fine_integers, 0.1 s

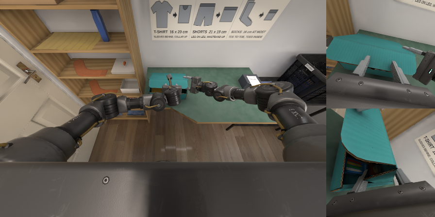R 729 -160 125, 64 69 -34, 48 -2 88, 65. L 638 -53 183, 86 -3 -50, -4 -100 -1, 59. Base. Head 0 57. Camera 119 0 711, 54 0 -84, 0 -100 0
72943,-15998,12539,12858,20358,16594,6518,63810,-5270,18326,27135,-559,15619,5939,0,0,0,1,10017

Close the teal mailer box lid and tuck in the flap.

72952,-16001,12477,12926,20389,16569,6313,64180,-5537,17087,27137,-568,15612,5949,2,0,0,5,10014
